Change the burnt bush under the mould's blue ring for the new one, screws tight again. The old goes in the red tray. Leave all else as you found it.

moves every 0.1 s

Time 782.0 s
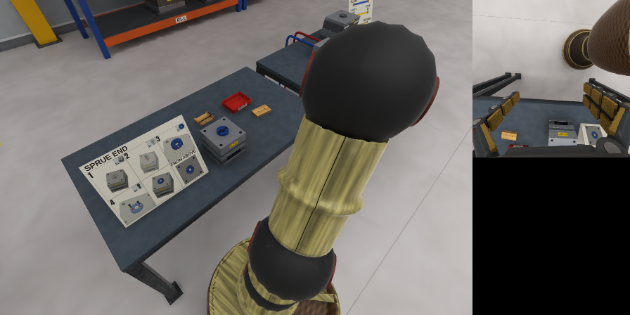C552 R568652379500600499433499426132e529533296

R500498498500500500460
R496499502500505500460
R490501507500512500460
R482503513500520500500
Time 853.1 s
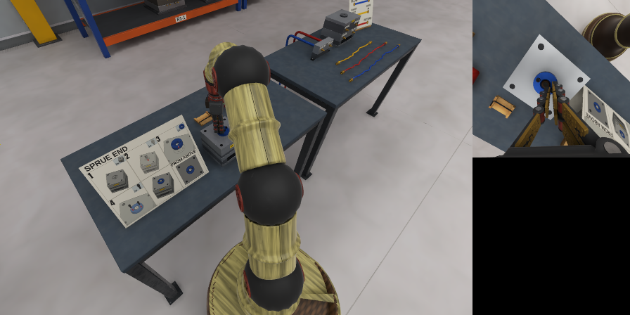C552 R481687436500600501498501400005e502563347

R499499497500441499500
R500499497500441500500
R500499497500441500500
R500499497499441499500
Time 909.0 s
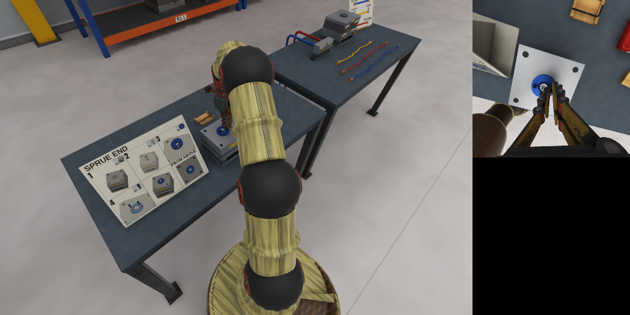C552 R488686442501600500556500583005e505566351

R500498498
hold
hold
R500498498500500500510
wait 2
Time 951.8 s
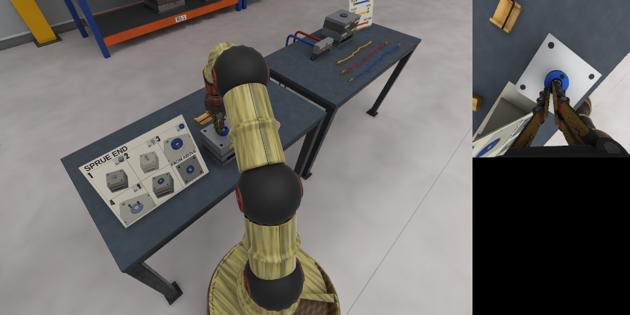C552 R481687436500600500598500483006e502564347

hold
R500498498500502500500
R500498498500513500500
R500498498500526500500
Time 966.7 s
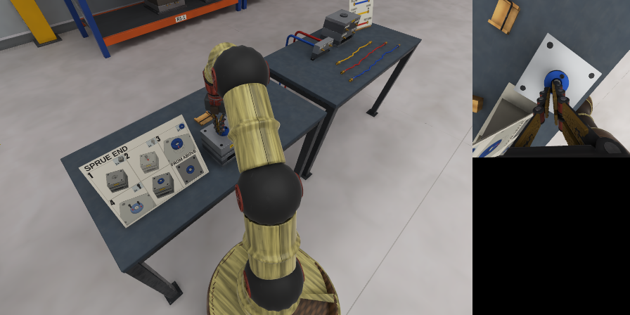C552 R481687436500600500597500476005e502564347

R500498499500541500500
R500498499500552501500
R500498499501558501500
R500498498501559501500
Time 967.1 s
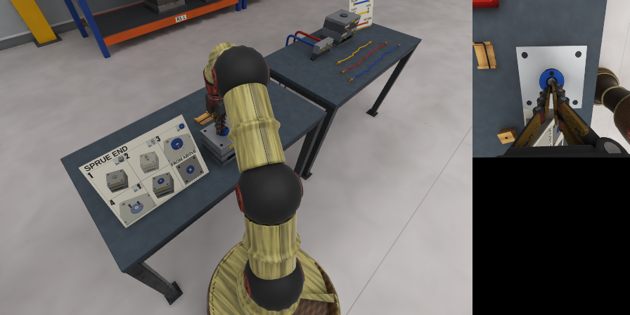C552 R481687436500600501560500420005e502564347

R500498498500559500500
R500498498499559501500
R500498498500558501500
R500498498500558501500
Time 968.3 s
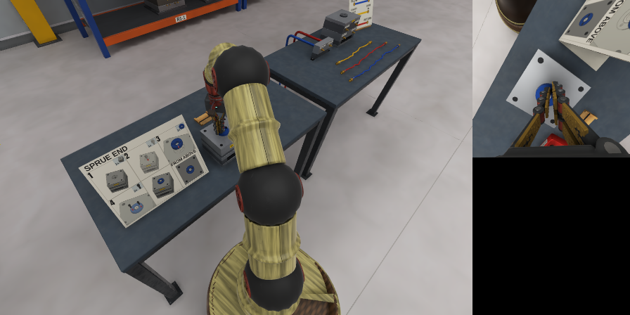C552 R481687436501600501402501518005e502564347

R499498498500559501500
R499498498501559501500
R499498498501559501500
R499498498501559501500
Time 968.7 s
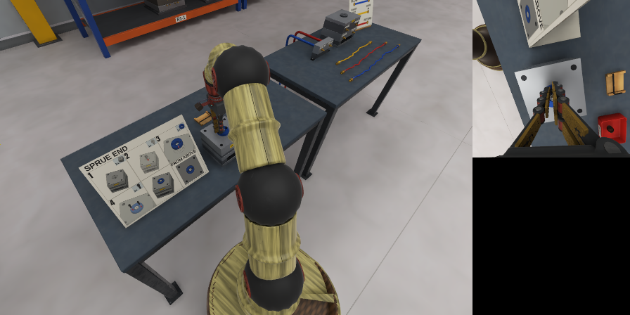C552 R481687436501600500447500585005e502563347

R499498499500559501500
R499498499500558501500
R499498499500558501500
R499498499501555501500
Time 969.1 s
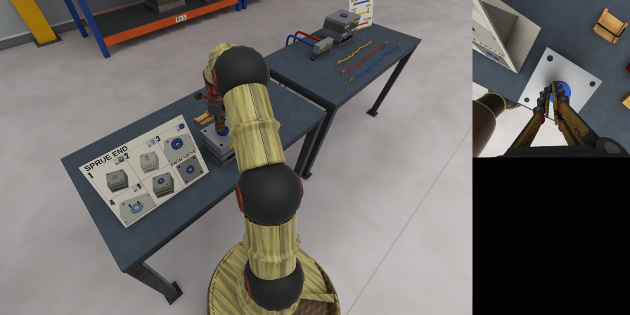C552 R481687436500600500527500596005e502564347

R499498499501536501500
hold
R500498499500502500500
hold
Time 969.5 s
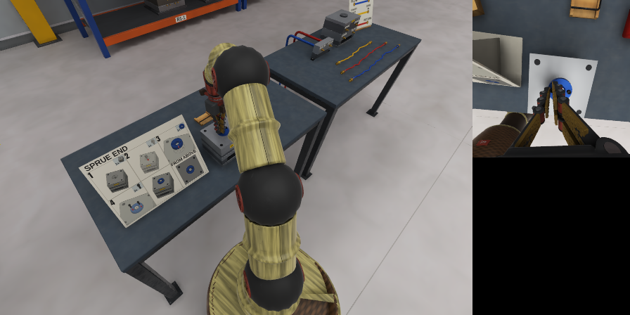C552 R481687436500600500564500577005e502564347

hold
R500498499500500500510
hold
hold
hold
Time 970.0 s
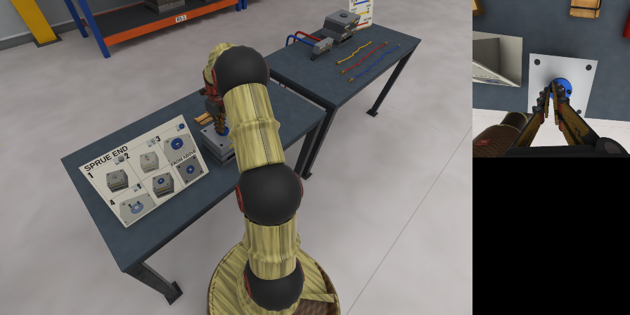C552 R481687436500600500564500577006e502564347

hold
hold
R500499498500496500500
R500498498500477500500
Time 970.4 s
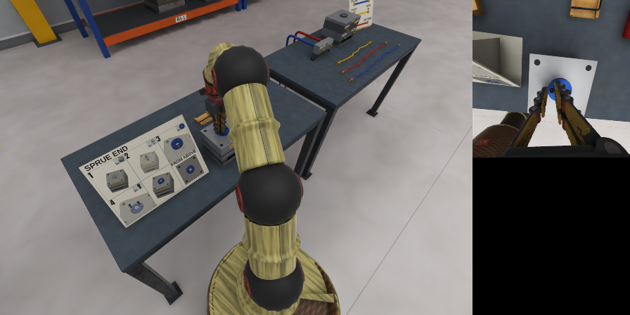C552 R481687436500600500563500578016e502564347

R501497498500456500500
R501497498500444500500
R501496498500441500500
R501497498500441499500
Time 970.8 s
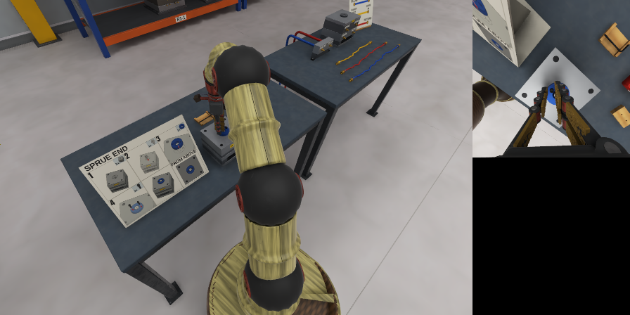C552 R481686436500600500497500600016e502563347

R501497499500441499500
R500499499500441500500
R500498499500441500500
R501498499500442500500
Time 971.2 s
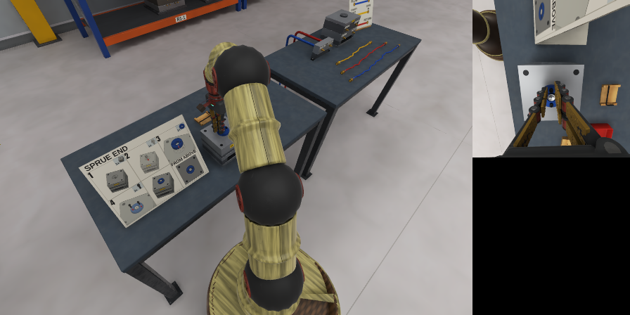C552 R481686436500600500431500572016e502563347

R501498499500442499500
R501498499500441499500
R500498499500441499500
R500498499500441500500
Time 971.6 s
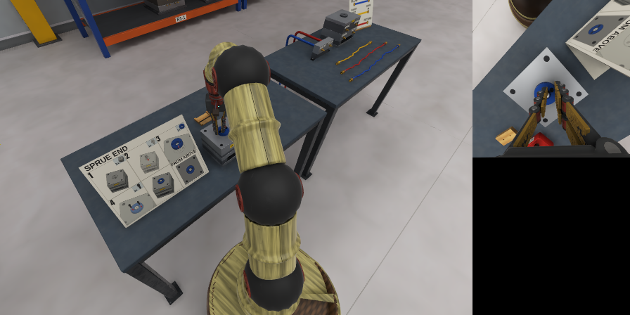C552 R481686436500600500401501488016e502563347

R499498499500441500500
R500498499500441500500
R500498499500442499500
R500498499500442499500
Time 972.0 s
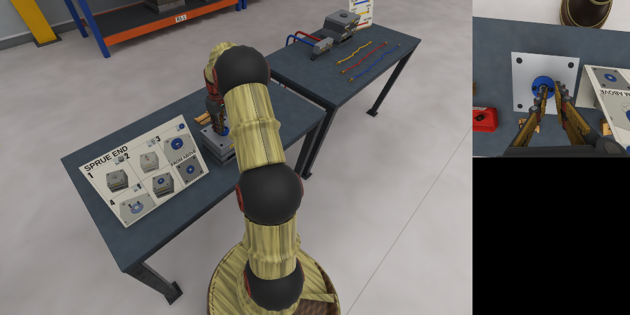C552 R481686436500600500443500418016e502564347

R499498499500441500500
R499498498500441500500
R500498498501441500500
R499498498501441499500
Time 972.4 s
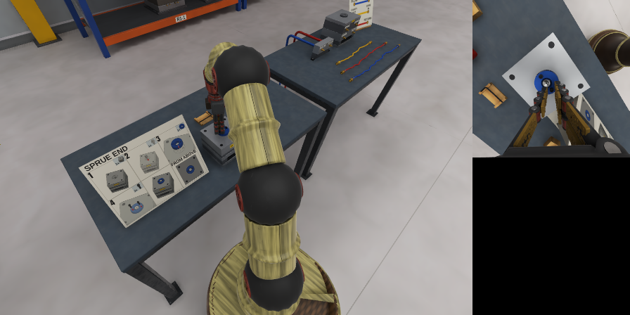C552 R481686436500600500522500402016e502564347

R500498498500441499500
R499499498500442499500
R500499498500443500500
R500500498500452500500
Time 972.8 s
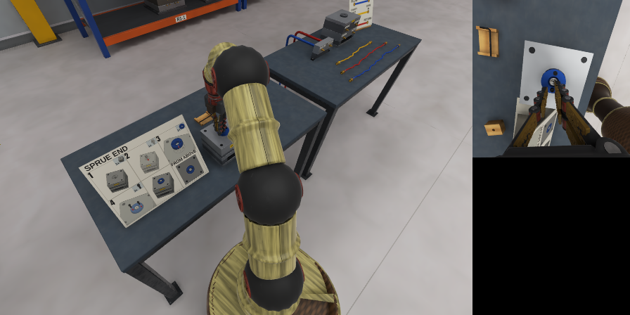C552 R481686436500600500581500442016e502564347

R500500498500463500484
R500500498500479500500
hold
hold
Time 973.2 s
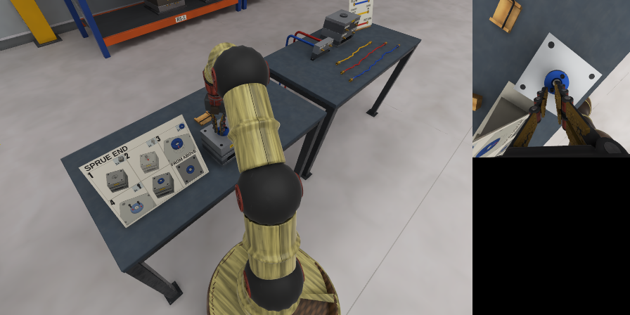C552 R481687436500600500599500483014e502564348

hold
hold
hold
hold
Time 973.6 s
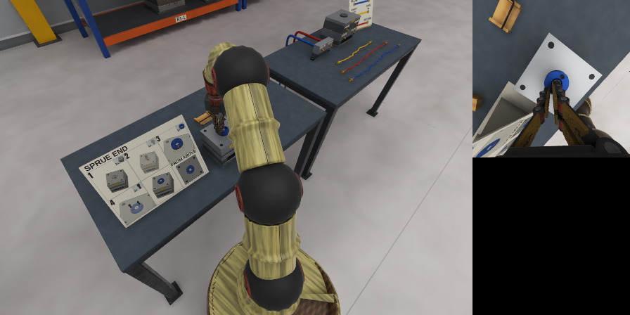C552 R481687436500600500598500483005e502564347

R500498498500501500500
R500498498500508500500
R500498498500518500500
R500498498501534501500
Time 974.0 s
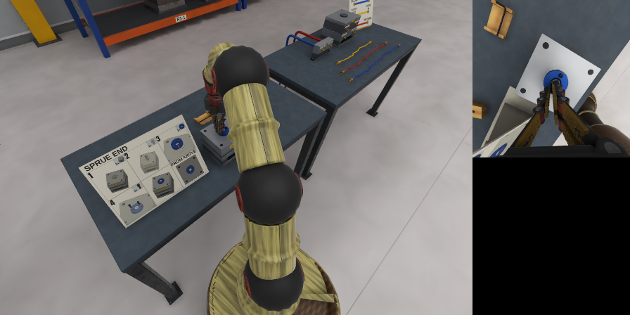C552 R481687436501600500596499471005e502564347

R500498499501549501500
R500498499500557501500
R500498499500559501500
R500498498500559501500
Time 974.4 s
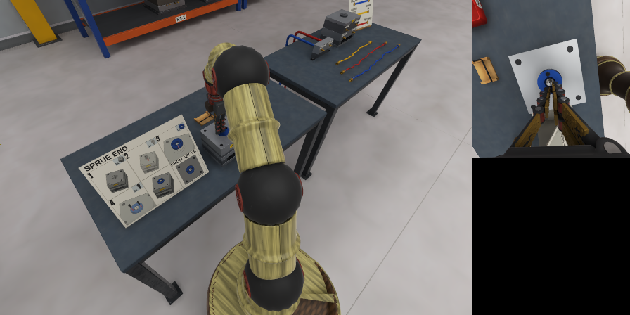C552 R481687436500600501551500414005e502564347

R500498498500559501500
R500498498500559501500
R500498498500559501500
R500498498500559501500
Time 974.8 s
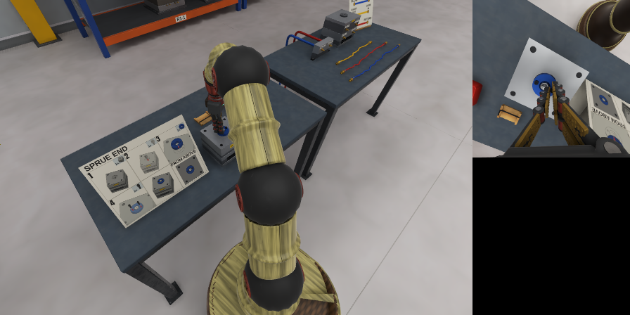C552 R481687436500600501460501408005e502564347

R500498498500559501500
R500498498500559501500
R500498498500559501500
R499498498500559501500
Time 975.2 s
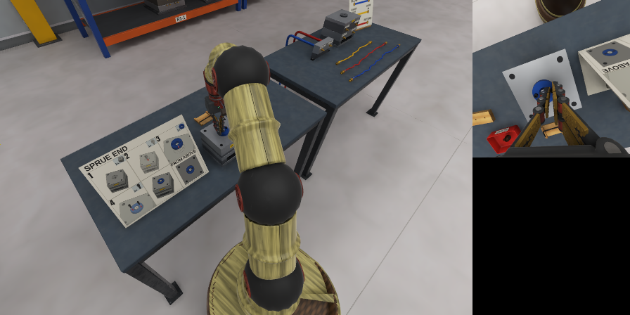C552 R481687436501600500409501458005e502564347

R499498498500559501500
R499498498501559501500
R499498498501559501500
R499498498501559501500
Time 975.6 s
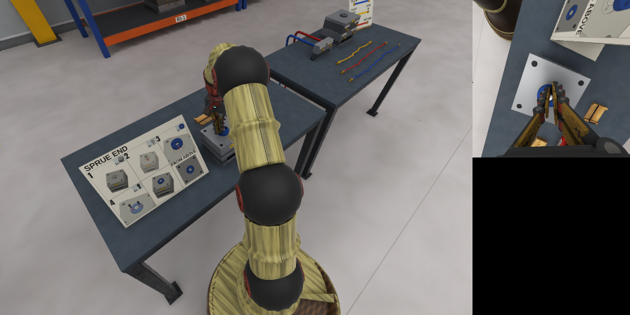C552 R481687436501600501408500539005e502564347

R499498498500558501500
R499498498500558501500
R499498498500559501500
R499498498501559501500
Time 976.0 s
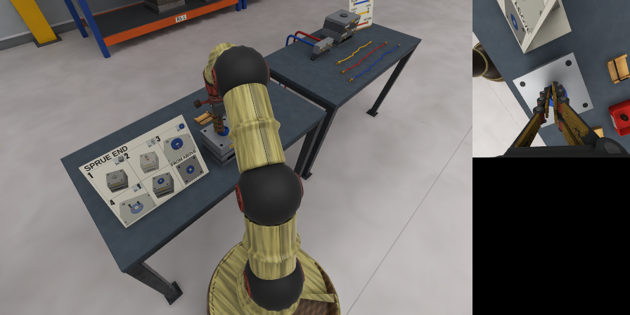C552 R481687435501600500477500597005e502564347

R499498499501555501500
R499498499501536501500
R499498499500515500500
R499498499500503500500
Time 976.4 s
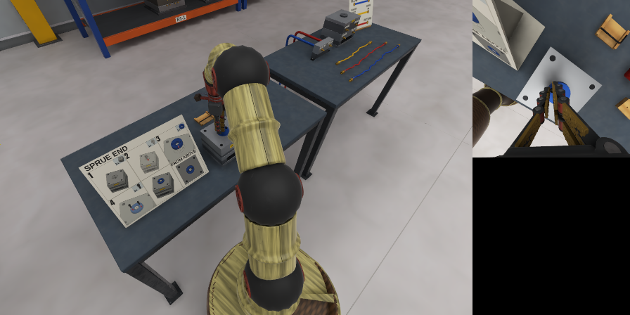C552 R481687436501600500519500598006e502564347

hold
R500498498500500500500
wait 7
R500498498500500500510
R500498498500500500507
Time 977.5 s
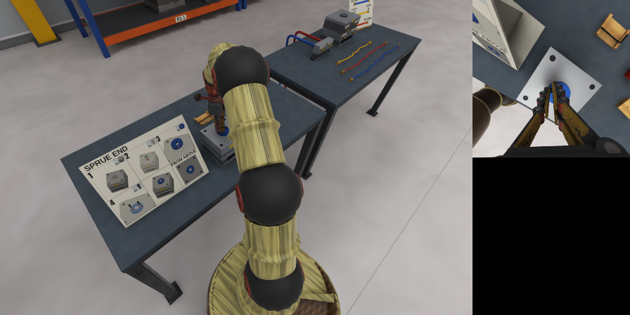C552 R481687435501600500519500598006e502564347

hold
hold
hold
hold
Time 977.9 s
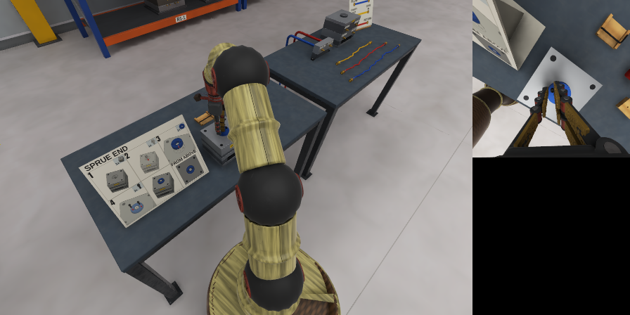C552 R481687435501600500519500598013e502564347

hold
R500493499
R500485499501500501500
R499481501501496501500
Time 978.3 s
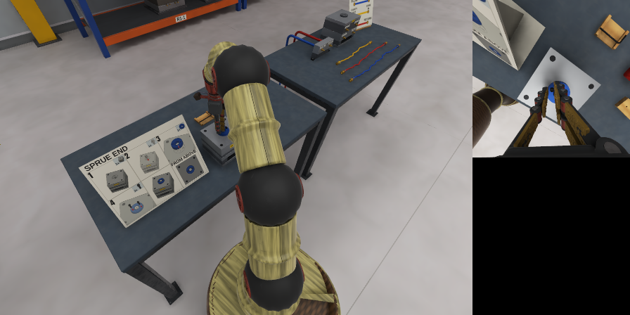C552 R481685435500600500519499598013e502562346

R499485502501491501500
R497492505501484501500
R496496508502478501500
R495498511504472502500
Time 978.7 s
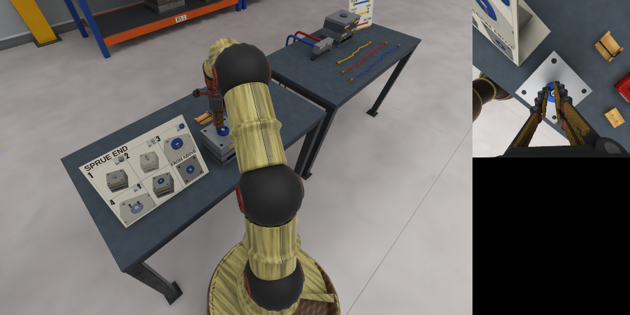C552 R480681438499600502498498600013e502562346

R495498513505466502500
R495498515506460501500
R493498518507455501500
R492499519508451500500
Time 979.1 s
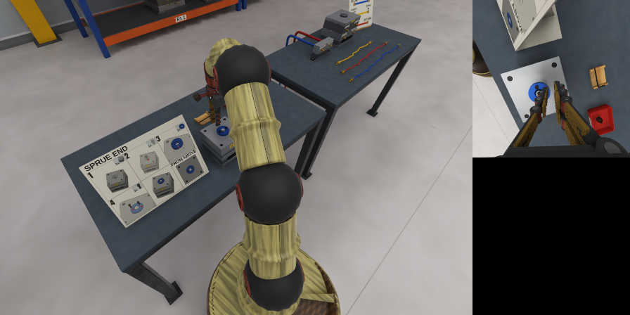C552 R478681444495600507454491588013e503564348

R492499520509450499500
R492498520510449498500
R493497520511449498500
R493497519512450497500
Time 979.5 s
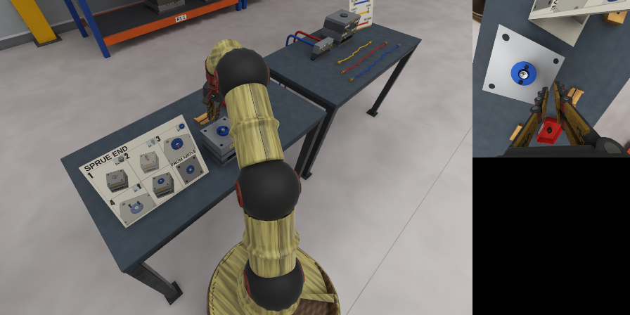C552 R474681453488598514405485526013e503567351

R492498519513450496500
R491498519514450495500
R491498520515450495500
R492498519515451494500
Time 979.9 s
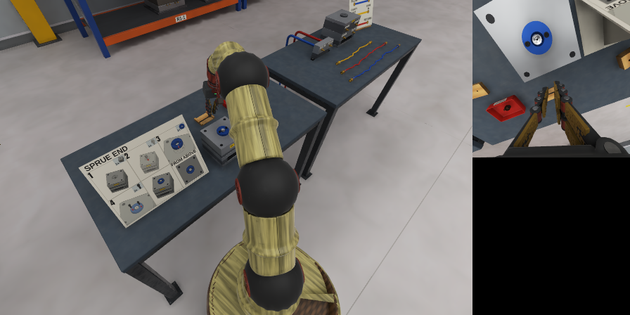C552 R471682462481596521411492455013e503570354

R493498519515453493500
R493503519516454492500
R493511518516456492500
R493520517517457491500
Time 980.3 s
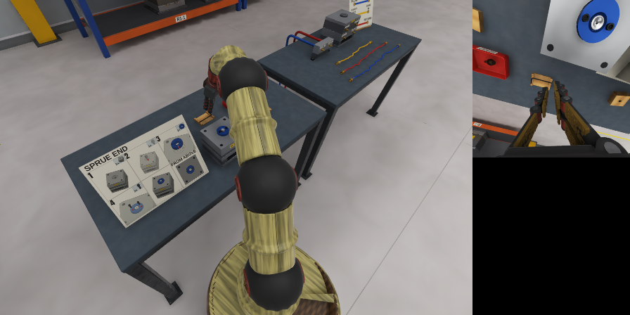C552 R467684471476593527457514411013e503575358

R493527518518457491500
R493529517518459490500
R494529516517462490500
R494524514516466491500
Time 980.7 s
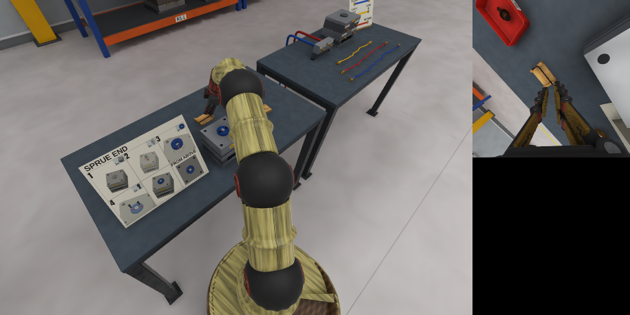C552 R465694477471590532509536407013e503585363

R495523512515469491500
R495520511513474492500
R495520510511478493500
R494518509508484496500
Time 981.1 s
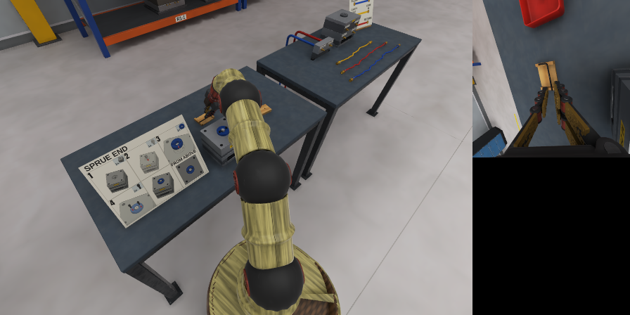C552 R463704483468588536549548427013e502595367

R494517507505492498500
R495514505
R495510503
R497505501
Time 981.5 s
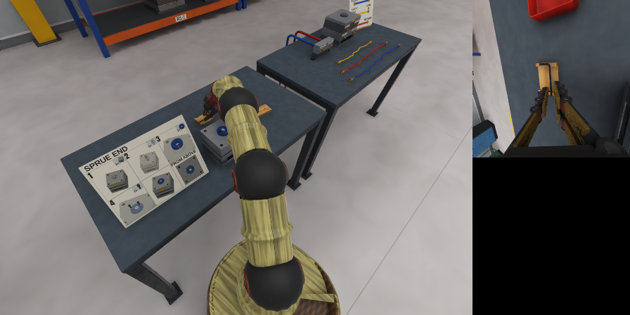C552 R460712487467587537558550436013e501602369

hold
hold
hold
R501498499
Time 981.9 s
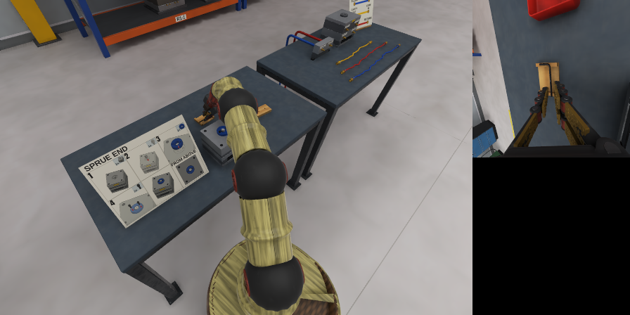C552 R460713487466586537558550436013e501602370

hold
hold
hold
hold
hold
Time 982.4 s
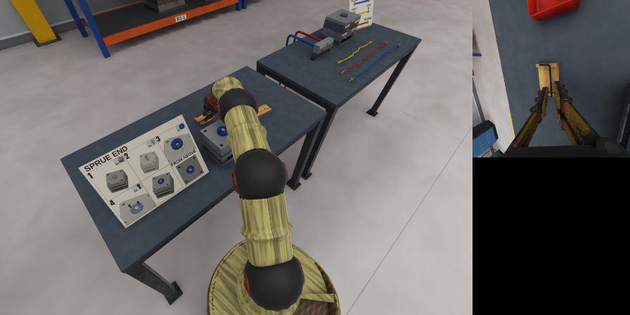C552 R460713487466586537558550436013e501602370

R497505502500499500500
R495512507500497500500
R494517508
R494515507
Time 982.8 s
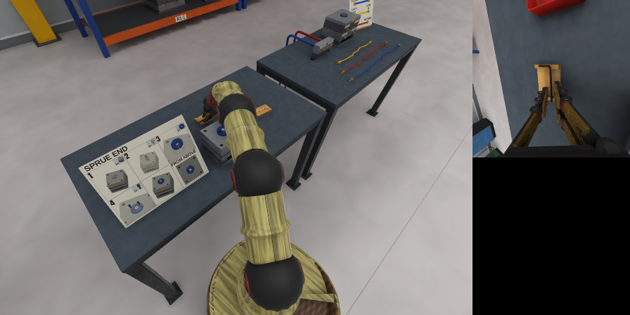C552 R458718490466587536560550437013e500609373

R495510504
R497505501
R499501500
hold
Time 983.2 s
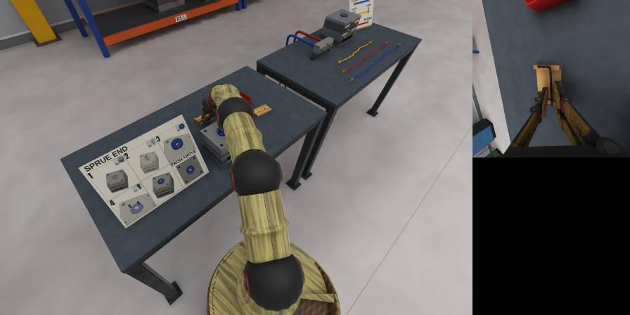C552 R457721491466587536560550437013e499613374

hold
R500498498500500500487
hold
hold
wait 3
